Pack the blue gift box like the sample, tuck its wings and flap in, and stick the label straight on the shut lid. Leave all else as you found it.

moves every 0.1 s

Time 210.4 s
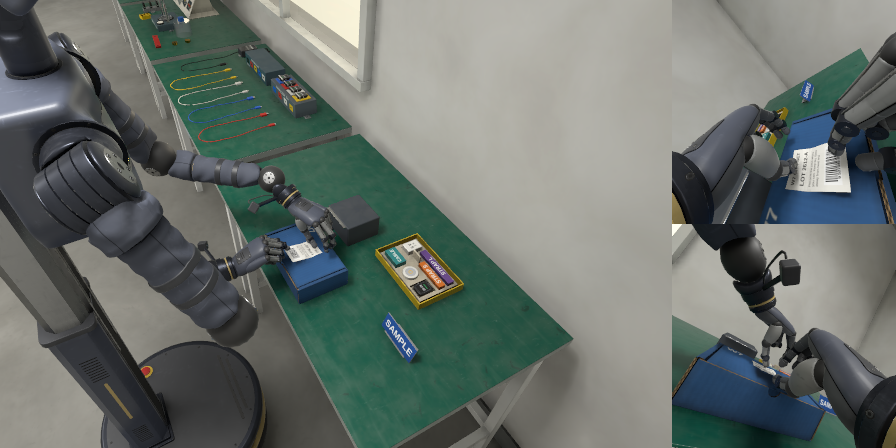C544 R462716448574555540552417518005t515532625i515561626m507543574r490540566l478539559e451672364 L488717455533591475427542554039t513480624i523426625m506425625r490460566l479461559e378675494

R497500498 Lt495510500
hold
hold
Lt496510500
hold
hold
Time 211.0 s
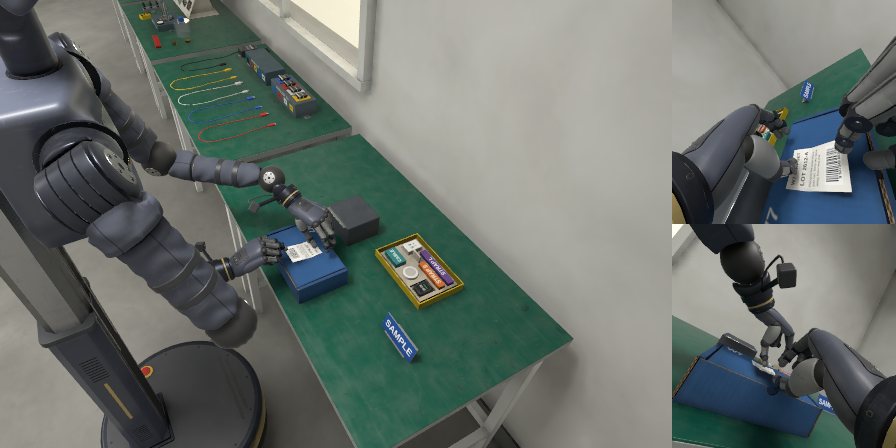C544 R461716447574555540552417518005t515532625i515561626m507543574r490540566l478539559e450672364 L488717455533591475427542554039t514480624i523426625m506425625r490460566l479461559e379675494

R500498499 L500502502
R500494496e498500491 L499497502t496510501
R503488488e499498480 L493494498
R506483479 L487495494t500505500
R510479471 L488500493t503497500
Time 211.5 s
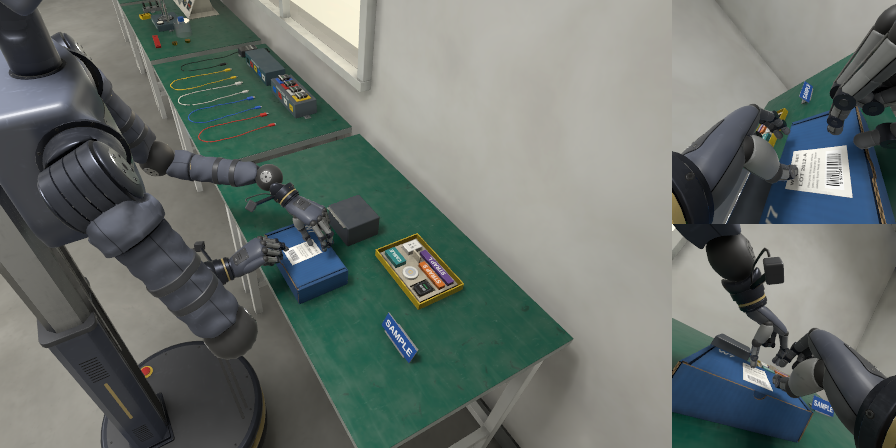C544 R463712442573555540553417518005t515532625i515561626m507543574r490540566l478539559e451670356 L485716454533591475427542554049t511490625i523426625m506425625r490460566l479461559e376676495

R514477467t500497500i500504500 L493506496t504492500
R517476465t500489500i500512500 L497509499t503492500
R518477466t500481500i500520500e516475467 L499508500
R517478467t500476500i499525500e515474469 L500503500t502497500
R515480469t500473500i499526500e511475471 L499497499
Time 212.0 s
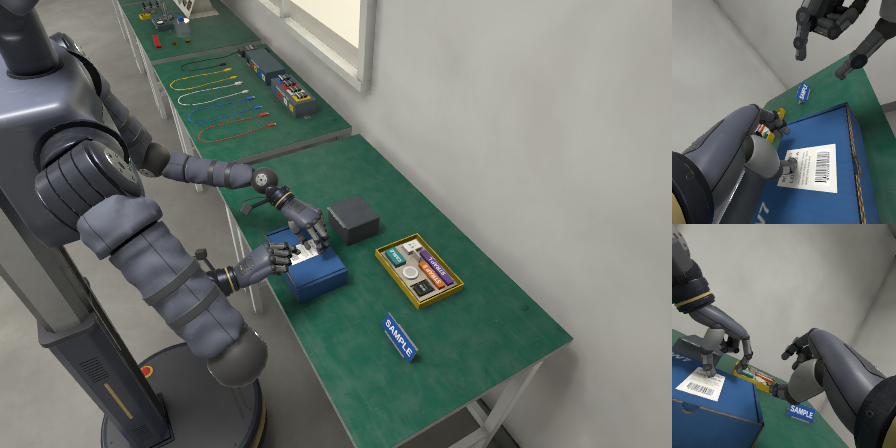C544 R471699424573555540553417518032t515514625i515581626m507543574r490540566l478539559e460658338 L483717453533591475427542554038t514479624i523426625m506425625r490460566l479461559e374676494

R512485477t500474498i500524498 L495494496t502501500
R507491486i501516498 L490494494
R502495494 L489500495t500501500
Rt500497499 L493506497
L497509499
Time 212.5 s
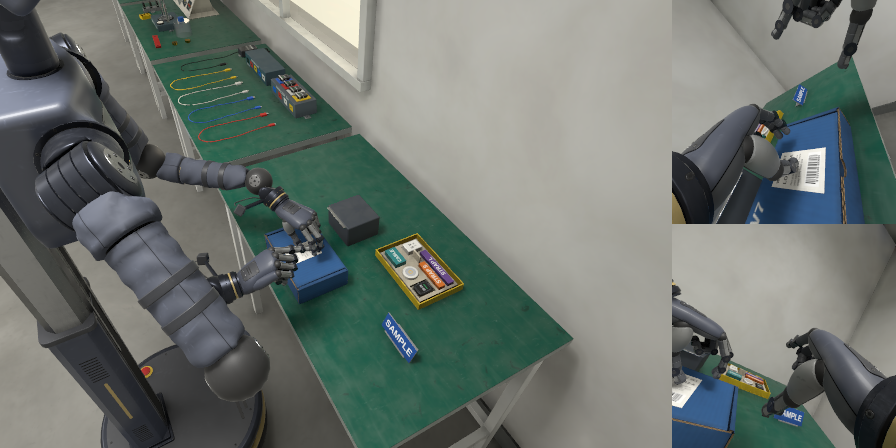C544 R474694417573555540552417518070t515489623i515604624m507543574r490540566l478539559e462652331 L479717451534591475427542554039t515480624i523426625m506425625r490460566l479461559e370677494

L500507500
L500501500
L499496499
L495493496t499502500
L490494495
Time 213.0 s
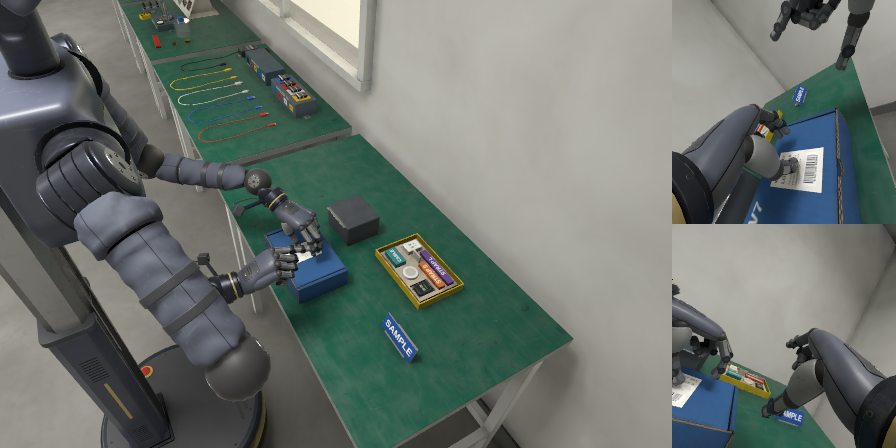C544 R474694417573555540552417518070t515488623i516604624m507543574r490540566l478539559e461652331 L479716450533591475427542554039t515480624i523426625m506425625r490460566l479461559e369677494

L490501495
L493506497
L497509498
L500507500
L500501500
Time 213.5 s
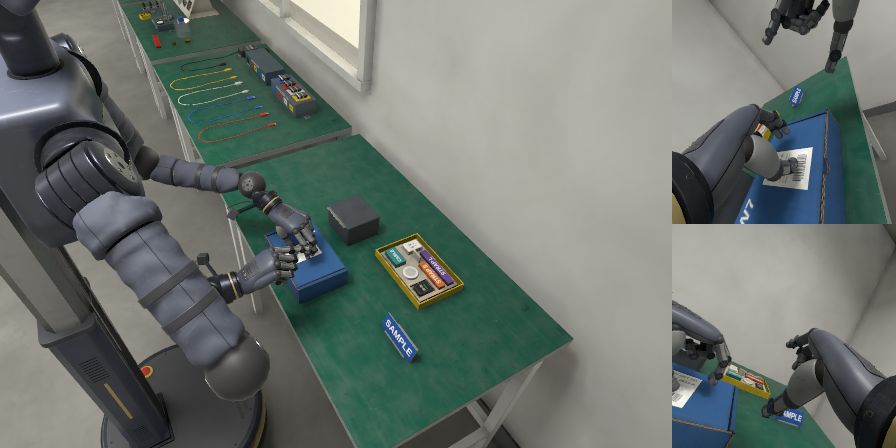C544 R474694417574555540552417518070t515488623i516604624m507543574r490540566l478539559e461652331 L475717449534591475427542554039t515480624i523426625m506425625r490460566l479461559e366678493

L499496500
L495493497
L491493495
L491500495
L493507496
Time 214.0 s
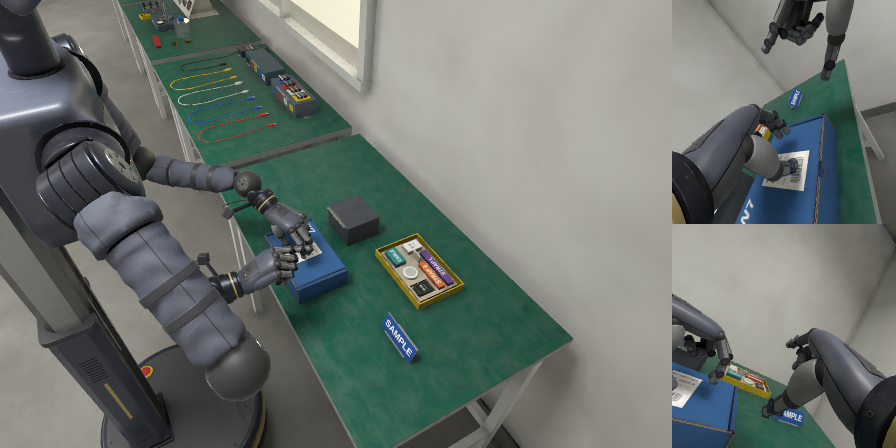C544 R474694417573555540552417518070t515488623i516604624m507543574r490540566l478539559e461652331 L473715448533591475427542554040t515481624i523426625m506425625r490460566l479461559e364678493

L497509498
L500507500
hold
L500505500
R501501500 Lt500502501
Lt500503501
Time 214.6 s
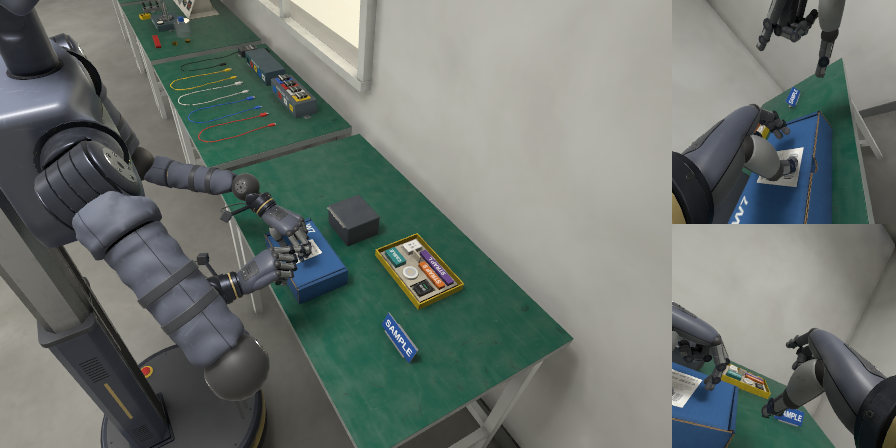C544 R474694417574555540552417518070t515488623i516604624m507543574r490540566l478539559e461652331 L471718447533591475427542554038t515479624i523426625m506425625r490460566l479461559e363678493

hold
Lt500504501
hold
R500500499 Lt499505501
hold
Lt499506501
R501500500
hold
Lt499506500
L501503499t499507500
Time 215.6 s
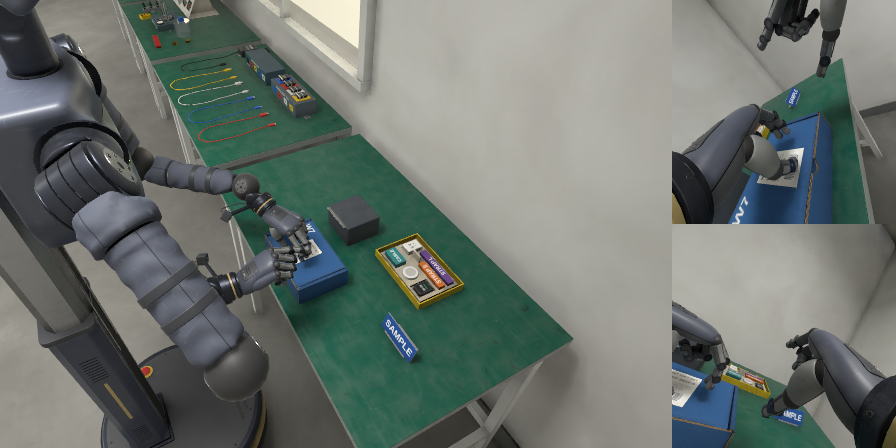C544 R474694417574555540552417518070t515488623i516604624m507543574r490540566l478539559e461652331 L472718447533591475427542554038t515479624i523426625m506425625r490460566l479461559e363678493

L501497499
L499488501t499515500i500492500m500493500
L497478506t500522499i500484500m500484500
L490474514t501520499i500478500m500477500
L481475527t501519499i500478500m500475500
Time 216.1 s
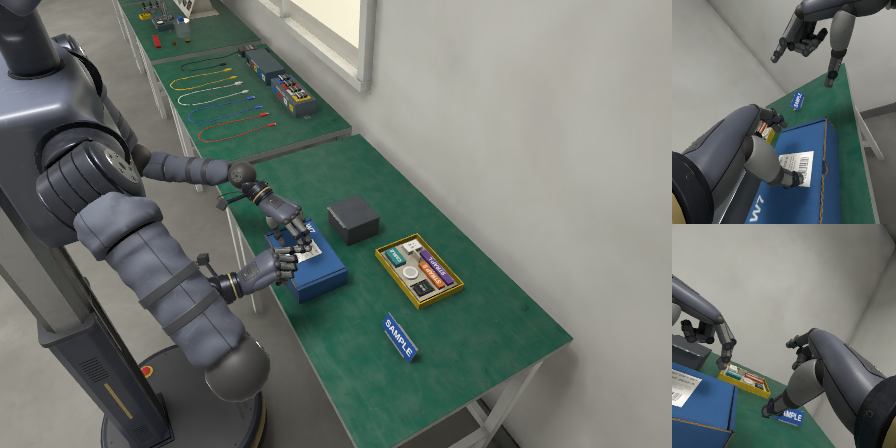C544 R474694417573555540552417518070t515488623i516604624m507543574r490540566l478539559e461652331 L470710450533591475427542554076t514501624i523411626m506410626r490460566l479461559e361678496

L474477537e473489528
L471478543i500492498e469485532
L469478545e468480535
L469478545e467476535
L472480541e470476530
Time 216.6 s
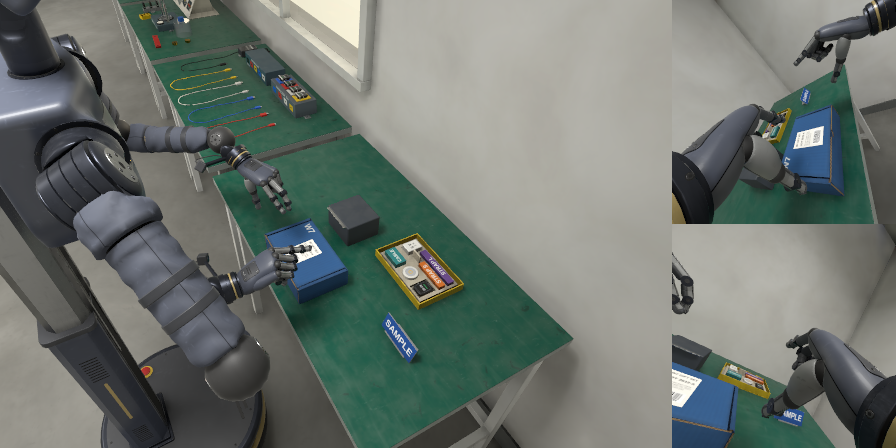C544 R474694417573555540552417518070t515488623i516604624m507543574r490540566l478539559e461652331 L453696474534591475427542554096t515512623i523398626m506394625r490460566l479461559e344669513

L477484533
L485489522
L493495510
L499499503
hold
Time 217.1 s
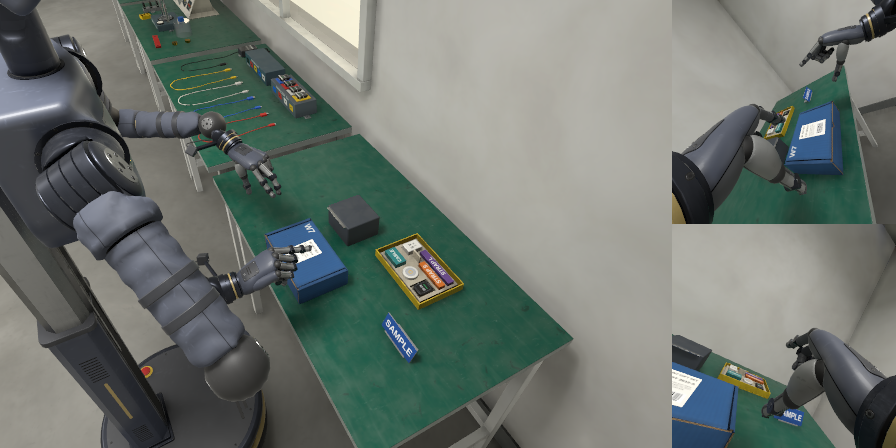C544 R474694417573555540552417518070t515488623i516604624m507543574r490540566l478539559e461652331 L447693482534591475427542554096t515513623i523398626m506394625r490460566l479461559e337662520

hold
hold
hold
hold
hold
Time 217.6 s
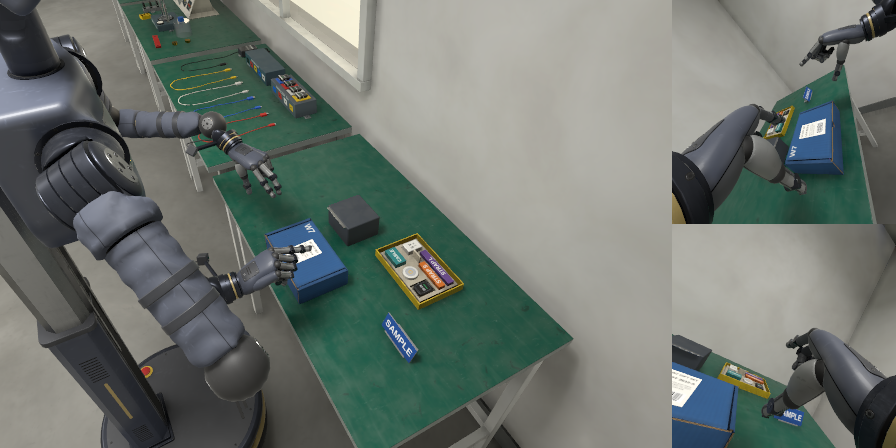C544 R474694417574555540552417518070t515488623i516604624m507543574r490540566l478539559e461652331 L447693482533591475427542554096t515513623i523398626m506394625r490460566l479461559e337662520

hold
hold
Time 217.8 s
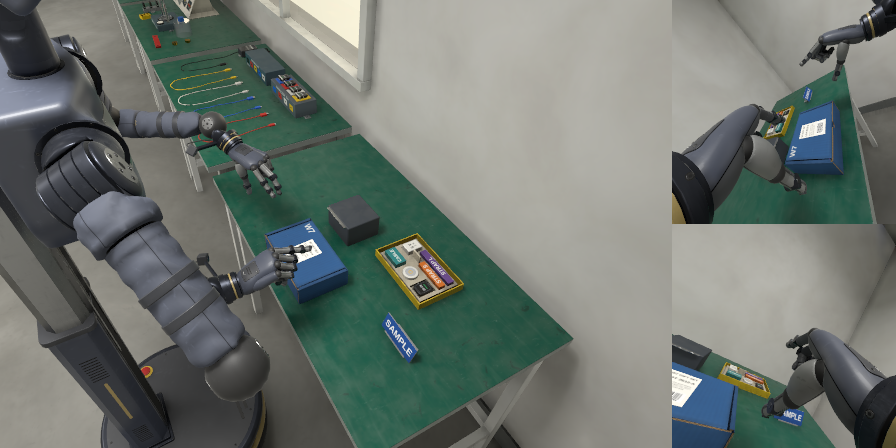C544 R474694417573555540552417518070t515488623i516604624m507543574r490540566l478539559e461652331 L447693482533591475427542554096t515513623i523398626m506394625r490460566l479461559e337662520

hold
hold
hold
hold
hold
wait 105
done
